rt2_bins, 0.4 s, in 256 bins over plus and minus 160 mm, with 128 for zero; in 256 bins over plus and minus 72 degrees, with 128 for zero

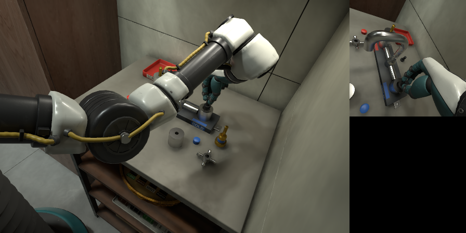R 583 -464 102, 0 0 -100, 77 64 0, 4, tips 15 36 124, 23 55 125, 6 55 125, -10 43 56, -22 41 51. Base. Camera 73 -540 500, 68 23 -70, 43 -90 11

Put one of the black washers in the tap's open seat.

0 129 128 126 128 128 128 255 128 128 128 128 128 128 128 128 128 128 128 128 128 128 128 128 128 128
